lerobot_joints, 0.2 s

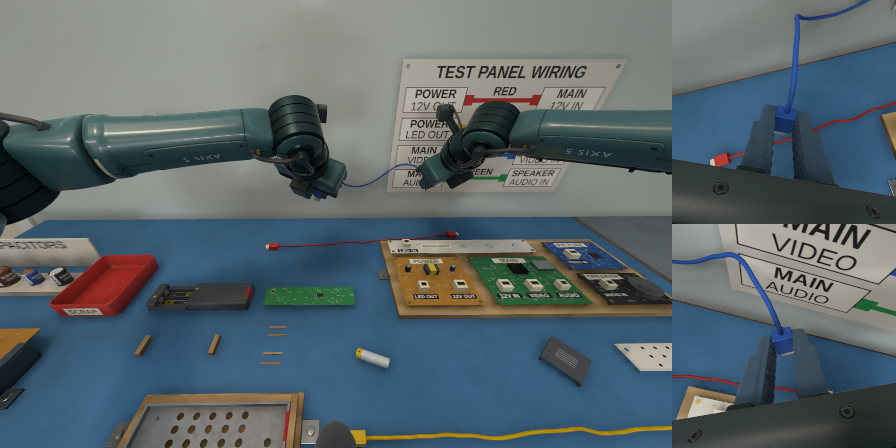R joints 119 43 -115 95 -107 54 32, 632 -212 951, 72 5 -69, 36 -88 31, 16. L joints 107 23 -93 97 -115 77 52, 572 34 956, 68 -7 -73, -35 -90 -25, 16. Torso joints 236. Base. Head 0 34. Camera 118 0 1182, 83 0 -56, 0 -100 0
{"right_j1.pos": 118.8, "right_j2.pos": 42.9, "right_j3.pos": -114.8, "right_j4.pos": 95.2, "right_j5.pos": -107.3, "right_j6.pos": 53.6, "right_j7.pos": 31.9, "right_grip.pos": 14, "left_j1.pos": 106.8, "left_j2.pos": 23.0, "left_j3.pos": -93.0, "left_j4.pos": 97.5, "left_j5.pos": -115.0, "left_j6.pos": 76.7, "left_j7.pos": 51.9, "left_grip.pos": 14, "t1.pos": 236.1, "forward.pos": 0.0, "left.pos": 0.0, "turn_left.pos": 0.0, "pan.pos": -0.1, "tilt.pos": 34.4}

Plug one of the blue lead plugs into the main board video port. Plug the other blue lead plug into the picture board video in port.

{"right_j1.pos": 117.4, "right_j2.pos": 46.1, "right_j3.pos": -114.6, "right_j4.pos": 99.8, "right_j5.pos": -116.5, "right_j6.pos": 51.5, "right_j7.pos": 45.3, "right_grip.pos": 0, "left_j1.pos": 105.7, "left_j2.pos": 18.5, "left_j3.pos": -93.7, "left_j4.pos": 99.7, "left_j5.pos": -123.4, "left_j6.pos": 78.7, "left_j7.pos": 66.8, "left_grip.pos": 0, "t1.pos": 236.0, "forward.pos": 0.0, "left.pos": 0.0, "turn_left.pos": 0.0, "pan.pos": -0.1, "tilt.pos": 34.4}
